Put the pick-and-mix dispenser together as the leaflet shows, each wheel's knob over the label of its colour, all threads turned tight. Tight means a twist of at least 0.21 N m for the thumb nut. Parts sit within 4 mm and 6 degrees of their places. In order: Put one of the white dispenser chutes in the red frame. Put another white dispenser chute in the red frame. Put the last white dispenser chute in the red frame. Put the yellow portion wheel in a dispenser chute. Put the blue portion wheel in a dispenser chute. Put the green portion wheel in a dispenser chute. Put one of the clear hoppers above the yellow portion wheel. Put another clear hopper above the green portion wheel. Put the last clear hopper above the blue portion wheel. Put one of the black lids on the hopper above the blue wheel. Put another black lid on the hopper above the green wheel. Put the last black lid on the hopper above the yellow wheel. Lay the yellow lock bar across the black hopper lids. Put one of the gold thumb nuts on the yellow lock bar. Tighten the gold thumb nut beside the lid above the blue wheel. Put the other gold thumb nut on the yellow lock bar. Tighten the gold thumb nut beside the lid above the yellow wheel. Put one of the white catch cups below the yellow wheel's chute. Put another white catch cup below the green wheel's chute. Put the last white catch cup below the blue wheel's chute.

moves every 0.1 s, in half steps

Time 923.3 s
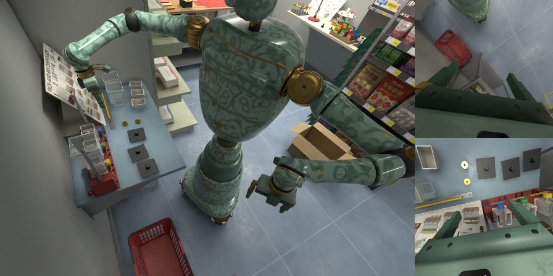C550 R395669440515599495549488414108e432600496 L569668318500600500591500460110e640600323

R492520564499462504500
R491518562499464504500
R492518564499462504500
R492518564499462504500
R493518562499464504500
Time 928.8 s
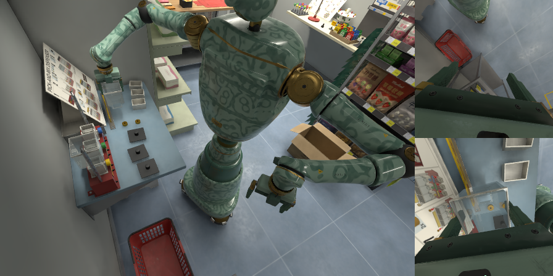C550 R395685474500600500592500540090e444598517 L569668318500600500591500460110e640600323

R533460401
R531458400500498500500
R530460401
R530460401499498499500
R531460403500498497500
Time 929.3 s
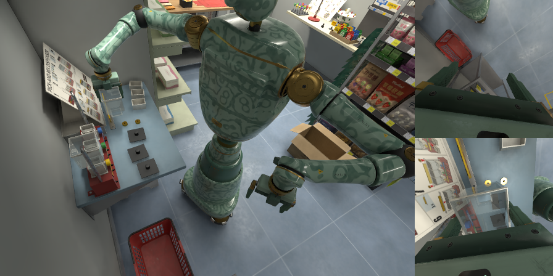C550 R403675448500600500591500541090e439600510 L569668318500600500591500460110e640600323

R531458403500496500500e471508447
R533460401e470502440
R531460403500498500500
R531458400
R530458404499498499500
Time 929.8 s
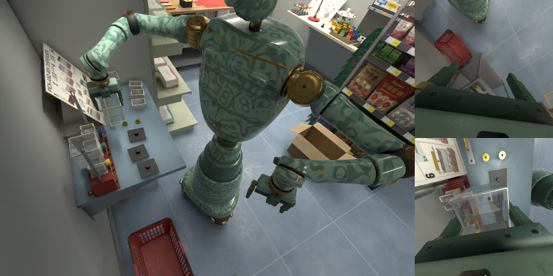C550 R411664422500600500590500543090e431602493 L569668318500600500591500460110e640600323

R527460401
R521464404500498500500
R503472411
R474484422
R447498440
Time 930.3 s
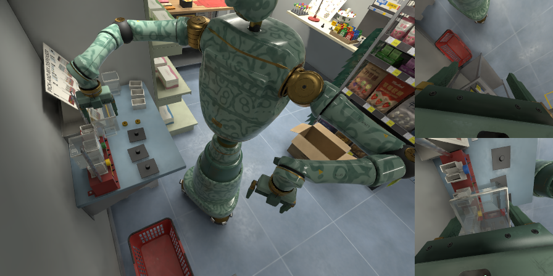C550 R410658399501600501590499544090e427601471 L569668318500600500591500460110e640600323

R431508452
R428512464
R433512471
R444510477
R463506485
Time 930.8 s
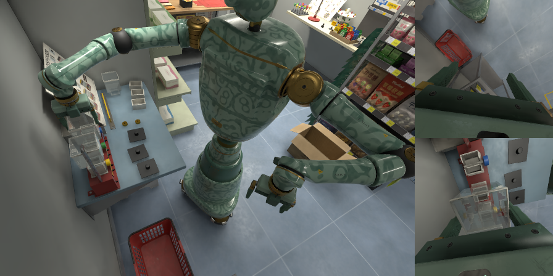C550 R394661390502600500590498544090e428603455 L569668318500600500591500460110e640600323

R479502493
R489500500
hold
hold
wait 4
R501498501
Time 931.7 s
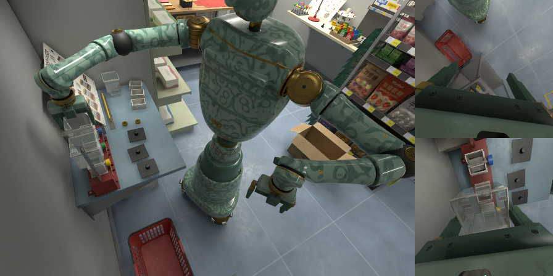C550 R392661390501600500590499544090e429604452 L569668318500600500591500460110e640600323

hold
R501498501
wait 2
R501508501
R501518501
R500522500
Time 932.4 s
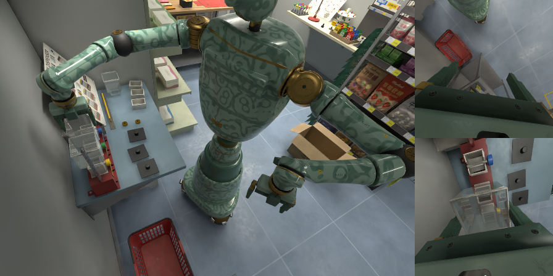C550 R392664390501600500590499544090e429605452 L569668318500600500591500460110e640600323

R500520500
R501516499499500501500
R503514500
R501508501
hold
hold
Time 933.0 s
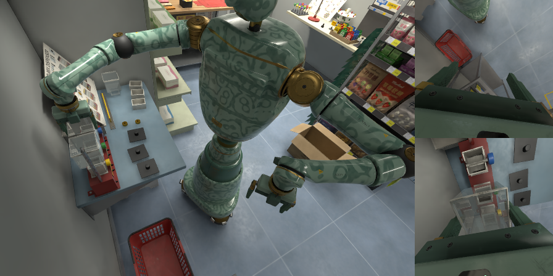C550 R392668390500600500590500544090e429607452 L569668318500600500591500460110e640600323

R500502500500500500518
hold
hold
hold
hold
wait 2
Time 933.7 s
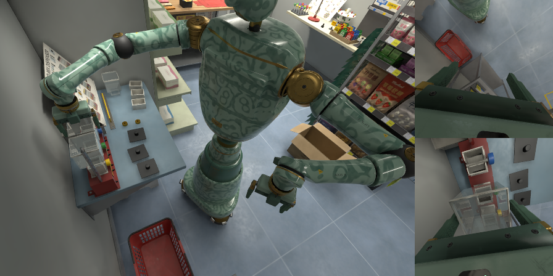C550 R392668390500600500590500544108e429607452 L569668318500600500591500460110e640600323

hold
R501496501
R500480503
R500462503
R499446501
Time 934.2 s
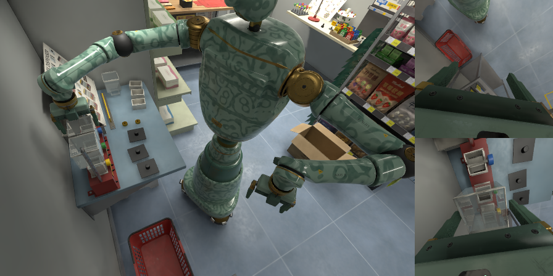C550 R392663390500600500590500544108e429605453 L569668318500600500591500460110e640600323

R500438506
R492436530504500501500e493462524
R485444559506500503500
R476470587508500503500
R472502603508500503500
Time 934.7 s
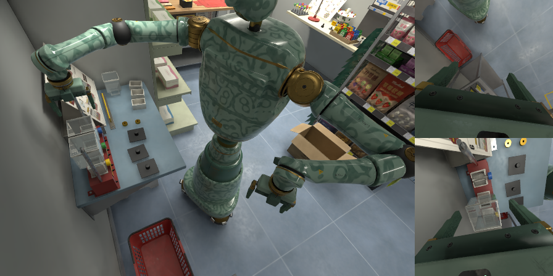C550 R389651403498600504590500544108e427598462 L569668318500600500591500460110e640600323

R467520610510500504500
R467522610510500504500
R469520608511500503500
R471520608511500503500
R470518607510500504500
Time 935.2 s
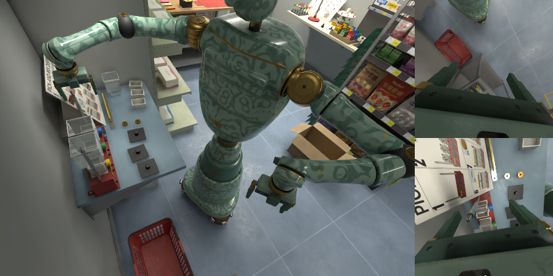C550 R380656432494599513590500544108e428600481 L569668318500600500591500460110e640600323

R469520608510502504500
R467520610510502504500
R469520608510500504500
R469518608510500504500
R469518608510500504500
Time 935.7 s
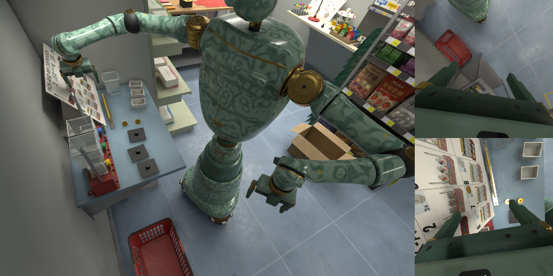C550 R372662460490597521590499543108e431601495 L569668318500600500591500460110e640600323

R469520608508500506500
R469520608508500506500
R469518608510502504500
R469518608510502504500
R469518606508500506500
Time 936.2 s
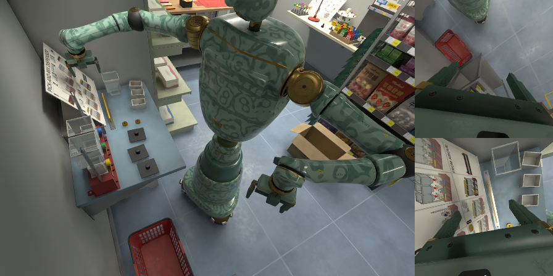C550 R364667489487595529590499543108e435601503 L569668318500600500591500460110e640600323

R470518607510500507500
R473522607511500506500
R480528606511500506500
R493540605511500506500
R508550598511500506500
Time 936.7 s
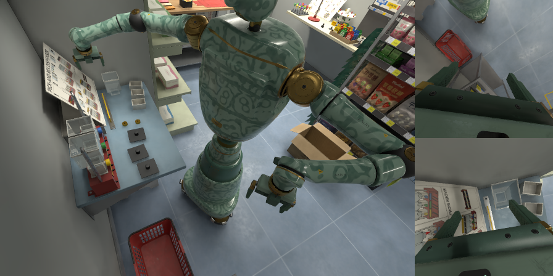C550 R359675517483591538590499543108e437603506 L569668318500600500591500460110e640600323

R530562582510500507500
R544568569510502507500
R550562549508502506500
R548552532506500503500
R534536517504500501500
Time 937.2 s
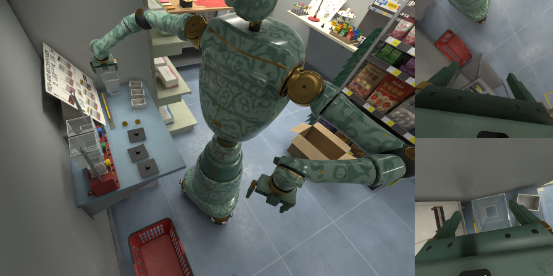C550 R370691531479587545591500542108e441604513 L569668318500600500591500460110e640600323

R521520510
R511510503
R504504501
hold
hold
hold
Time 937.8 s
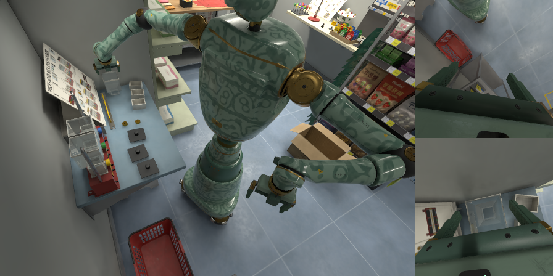C550 R371693532479587545591500542108e442604514 L569668318500600500591500460110e640600323

hold
hold
R501500499
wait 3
R500516500
R500534500
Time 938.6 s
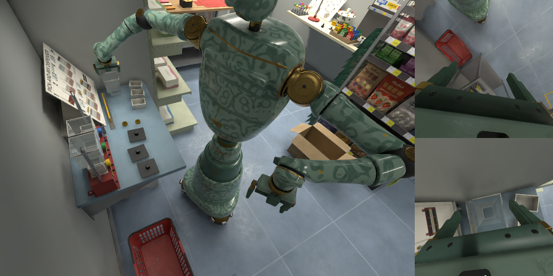C550 R372694532479587545591500542108e442604514 L569668318500600500591500460110e640600323

R500544500
R500544500
R500538500
R500526500501500501500
R500514500
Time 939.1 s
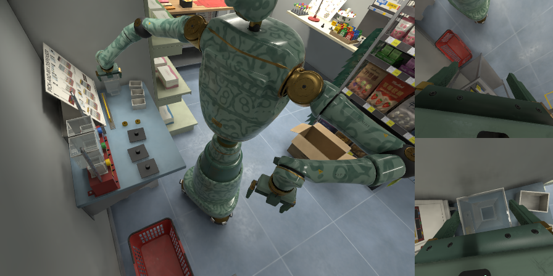C550 R371704532479587545591500542108e440612508 L569668318500600500591500460110e640600323

hold
hold
R501498501
R501498501500500500460
R500498500500500500460
R500500500500500500460
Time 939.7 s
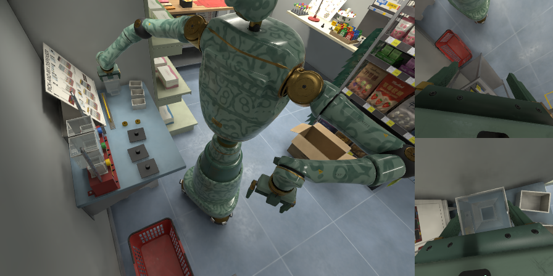C550 R371705532479586546591500542090e440612508 L569668318500600500591500460110e640600323

R500500500500500500490
R500496500500500500490
R500482500500500500490
R500462500
R503438494
R506422489
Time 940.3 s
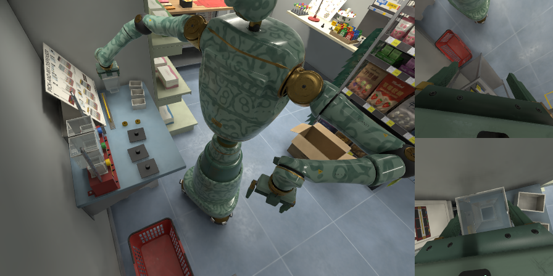C550 R372698531478586546591500542090e441607512 L569668318500600500591500460110e640600323

R512416469
R518420447
R524438424
R528456408
R531470400499498499500
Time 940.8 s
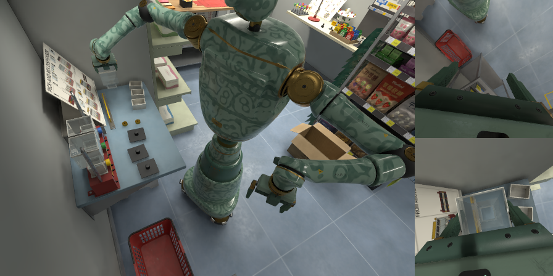C550 R377680516478586546591501542090e445597519 L569668318500600500591500460110e640600323

R533474399
R533478399
R533478399
R533478399
R533478399
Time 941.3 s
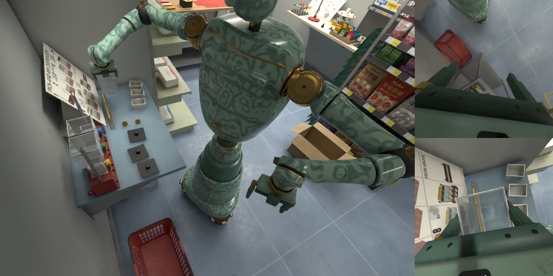C550 R385674490478587545590500543090e442599515 L569668318500600500591500460110e640600323

R533478399
R533478399
R533476399e471518447
R533476399e470514440
R531476397
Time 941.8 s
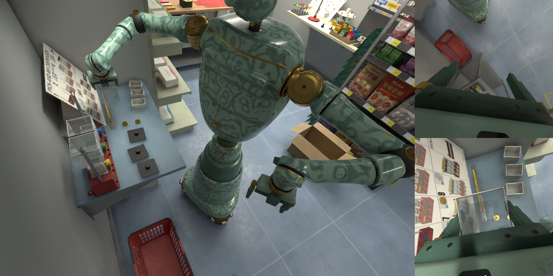C550 R393668464478587545590500543090e435604503 L569668318500600500591500460110e640600323

R531478400500498497500
R531476400
R531476403
R526478403
R513480407
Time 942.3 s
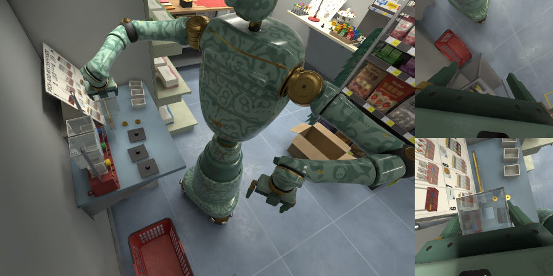C550 R401662437479587545590499544090e429606483 L569668318500600500591500460110e640600323

R486484419
R457488433
R437494447499498501500
R429496458
R433498468
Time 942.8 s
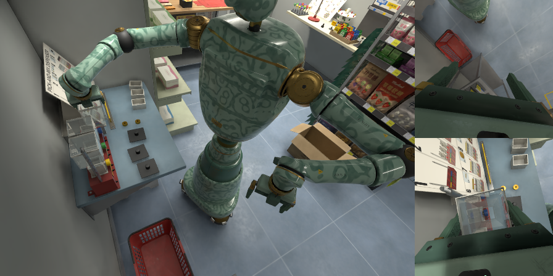C550 R390660420480587545590499544090e428608463 L569668318500600500591500460110e640600323

R441498474
R456500481
R470500490
R486498497
hold
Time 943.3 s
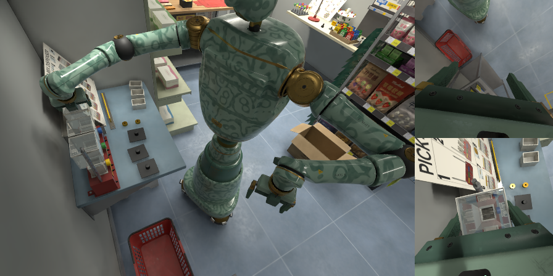C550 R380660416479587545590499544090e430609453 L569668318500600500591500460110e640600323

hold
R500500503
R499500501
hold
hold
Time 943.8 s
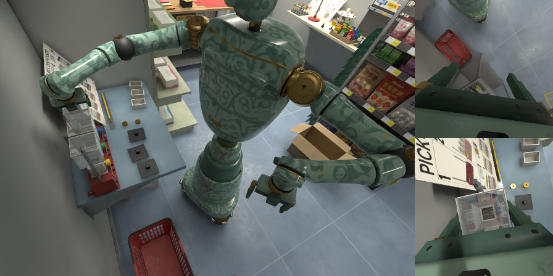C550 R380660416479587545590499544090e430609453 L569668318500600500591500460110e640600323

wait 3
R500498503
hold
R501498501
hold
hold
R501508499501502501500
R501518499
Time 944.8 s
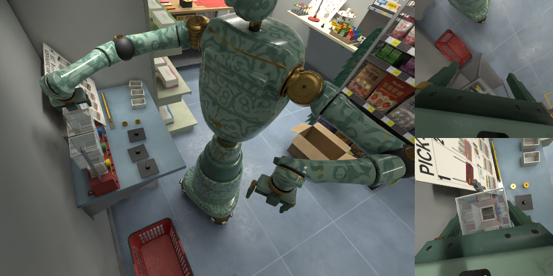C550 R380661416479587545590500544090e430610453 L569668318500600500591500460110e640600323

R503522497501500501500
R503518497
R503516500
R501516501
hold
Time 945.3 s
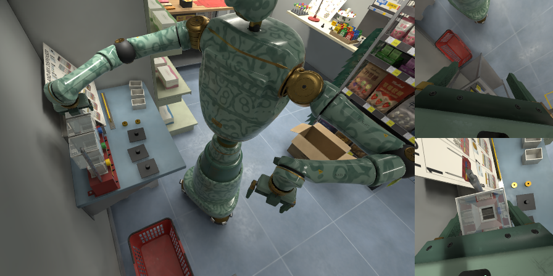C550 R380667416478586546590500544090e430612452 L569668318500600500591500460110e640600323

hold
hold
R500500500500500500518
hold
hold
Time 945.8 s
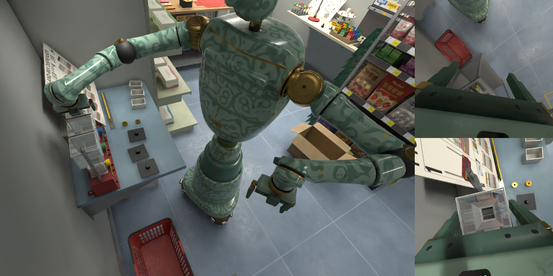C550 R380667416478586546590500544108e430613452 L569668318500600500591500460110e640600323

hold
R504492496
R507476487
R512460480
R515450475
R524448479497504500500
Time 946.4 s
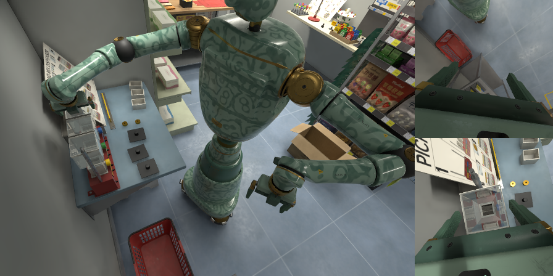C550 R382660412478586545590500544108e430609450 L569668318500600500591500460110e640600323

R540450492494508500500
R559462512492514500500e484456549
R583476534487522498500
R597498548483528497500
R600518554480532497500
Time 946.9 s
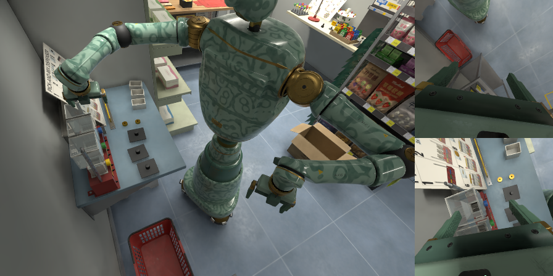C550 R399652415483590539595505530108e427600464 L569668318500600500591500460110e640600323

R587542549480534497460
R573566546480534497460
R556586540480532497460
R540598536480530497478
R531604532483528497500
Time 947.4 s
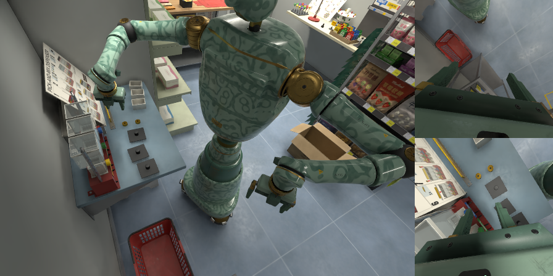C550 R416670427493596526600507501048e429606484 L569668318500600500591500460110e640600323

R526606530482526498500
R525604529482526498500
R525606529482526498500
R524606527482526501500
R522606526482526501500
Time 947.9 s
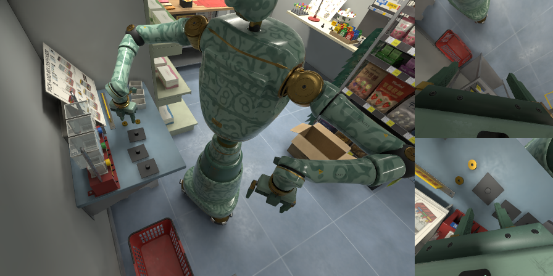C550 R423698434498599512597505476048e434615493 L569668318500600500591500460110e640600323

R519598523483524500500
R515586519484520501500
R511564511487516501500
R507540507492510500500
R503522503
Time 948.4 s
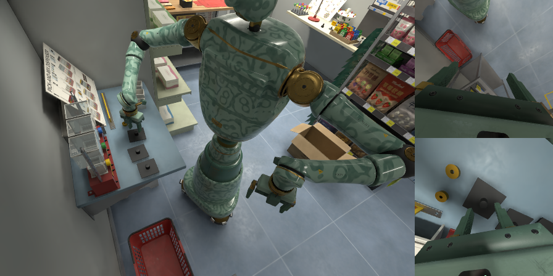C550 R426718438499600501592501460048e437622497 L569668318500600500591500460110e640600323

R500510500497502500500
hold
hold
hold
hold
R499512501
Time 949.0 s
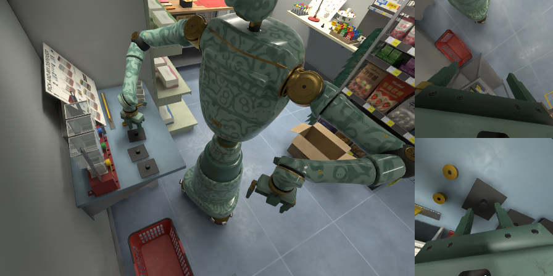C550 R426719438499600500591501459048e437622497 L569668318500600500591500460110e640600323

R497524500
R497530500
R500528500
R501524501
R501518501
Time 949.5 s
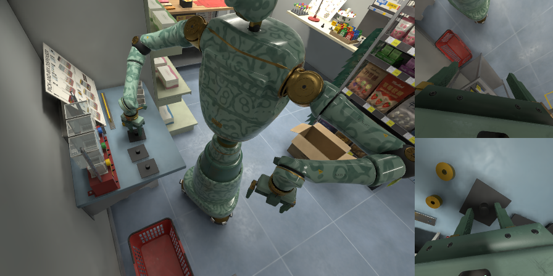C550 R426726438499600500591500459048e438626494 L569668318500600500591500460110e640600323

R500510500
hold
hold
hold
R500500500500500500460
R500500500501500499460
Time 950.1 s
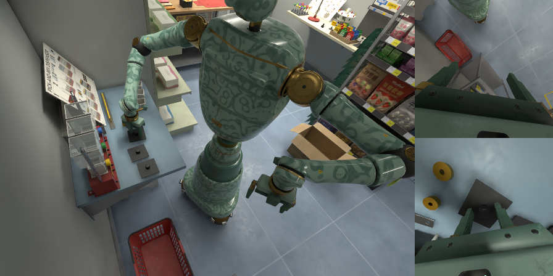C550 R426727438499600500591501459037e438627493 L569668318500600500591500460110e640600323

R500500500500500500463
hold
R501488501
R501470501
R499448499
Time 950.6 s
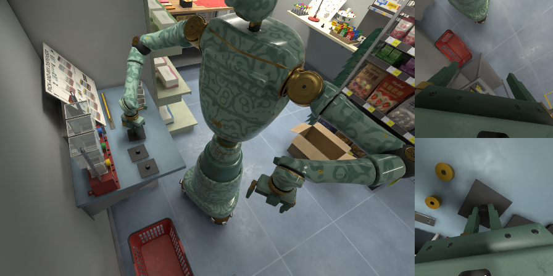C550 R426725438499600500591501459021e438626495 L569668318500600500591500460110e640600323

R499424499
R494406497501500499500
R492394494501498499500
R487390490
R482390487
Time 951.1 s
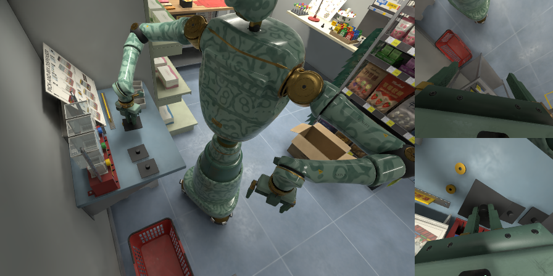C550 R424700437499600500592501460021e436614501 L569668318500600500591500460110e640600323

R476394484501498499500
R471394481
R466394477501496499500
R464396474
R458398471500496500500
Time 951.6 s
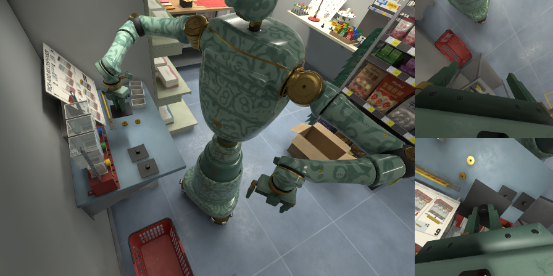C550 R416672432500600500593500462021e434606501 L569668318500600500591500460110e640600323

R454400470500496500500
R445410467e479478456
R433422459500496500500
R420444455
R409466452501496501500
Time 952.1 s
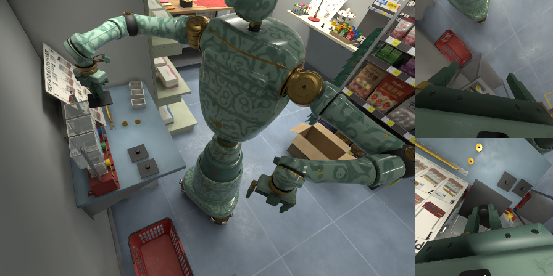C550 R400651422501600500594499465021e429602488 L569668318500600500591500460110e640600323

R410486453
R421500459500498503500
R441506471
R462506484500498503500
R478506491
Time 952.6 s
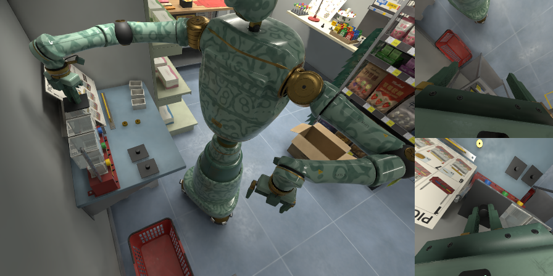C550 R383650413501600500594499467021e427602469 L569668318500600500591500460110e640600323

hold
R497502500
hold
hold
hold
R501510501499500501500
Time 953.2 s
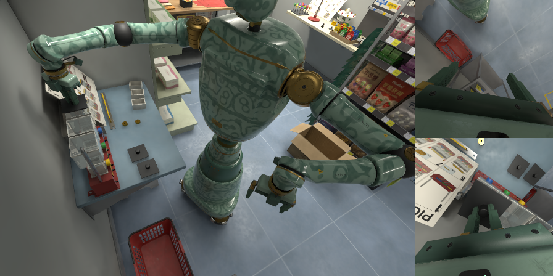C550 R381650412500600500595500468021e427602468 L569668318500600500591500460110e640600323

R501522501
R501526501499502501500
R500522500
R501520501
R501516501
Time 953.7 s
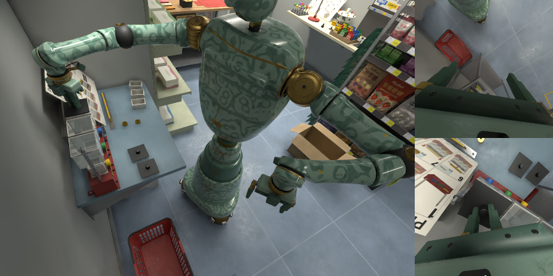C550 R381656412499600500594501467021e427605469 L569668318500600500591500460110e640600323

R501508501
hold
hold
R499502501500500500522
hold
